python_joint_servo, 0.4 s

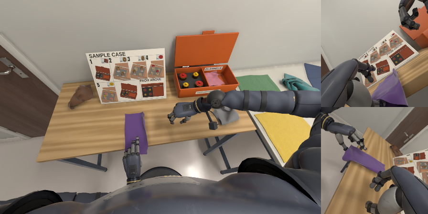R joints 63 63 -98 119 88 -28 -36, 375 -131 953, 3 14 -99, 17 97 14, 28, tips 15 25 124, 23 68 125, 6 69 125, -10 40 66, -22 39 60. L joints 9 31 -101 100 -86 -98 111, 294 85 880, 82 0 -57, -57 1 -82, 59, tips 15 -15 124, 24 -102 125, 6 -75 125, -10 -40 66, -21 -39 59. Torso joints 829. Base. Head -8 58. Camera 118 -10 1526, 52 -7 -85, -14 -99 0
right.servo_j([1.099, 1.093, -1.710, 2.082, 1.537, -0.487, -0.623])
right.gripper.move(0.028)
right.move_thumb(0.015, 0.025, 0.124)
right.move_index(0.023, 0.068, 0.125)
right.move_middle(0.006, 0.069, 0.125)
right.move_ring(-0.010, 0.040, 0.066)
right.move_little(-0.022, 0.039, 0.060)
left.servo_j([0.153, 0.543, -1.755, 1.751, -1.492, -1.706, 1.944])
left.gripper.move(0.059)
left.move_thumb(0.015, -0.015, 0.124)
left.move_index(0.024, -0.102, 0.125)
left.move_middle(0.006, -0.075, 0.125)
left.move_ring(-0.010, -0.040, 0.066)
left.move_little(-0.021, -0.039, 0.059)
torso.move(0.829)
base.move(0.000, 0.000, 0.000)
head.move(-0.139, 1.013)

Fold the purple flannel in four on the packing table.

right.move_thumb(0.015, 0.024, 0.124)
left.servo_j([0.145, 0.535, -1.757, 1.727, -1.498, -1.710, 1.960])
left.gripper.move(0.051)
left.move_thumb(0.015, -0.018, 0.124)
left.move_index(0.024, -0.104, 0.125)
left.move_middle(0.006, -0.067, 0.125)
left.move_ring(-0.010, -0.040, 0.065)
